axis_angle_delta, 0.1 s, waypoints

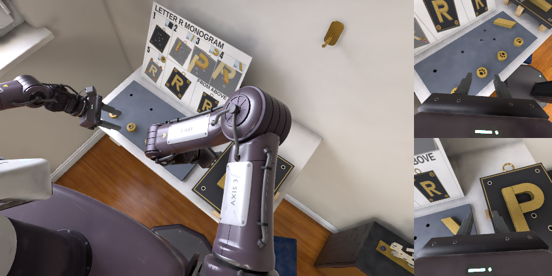R 458 -28 74, 54 -25 -80, -43 -91 0, 44. L 423 328 71, 32 -55 -77, -86 -50 0, 50. Base. Camera 125 -172 906, 39 20 -90, 41 -91 -2

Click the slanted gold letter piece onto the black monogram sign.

right position: 0.0 1.5 -0.1; rotation: -0.05 -0.02 1.00 9.0
left position: 0.1 0.0 0.0
base: 0.0 0.0 0.0
